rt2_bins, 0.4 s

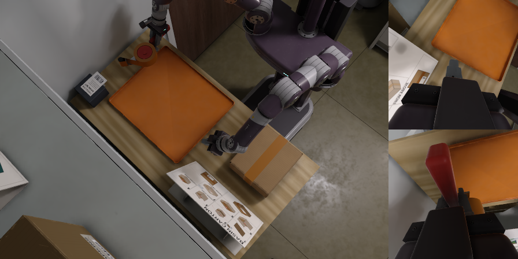R 390 -555 966, 41 3 -91, -2 100 2, 26. L 606 2 1031, 21 -60 -77, -94 -34 1, 0. Base. Camera 889 361 2649, -17 -26 -95, -69 72 -7

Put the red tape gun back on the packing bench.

0 128 128 128 128 128 128 255 128 128 128 128 128 128 255 142 79 129
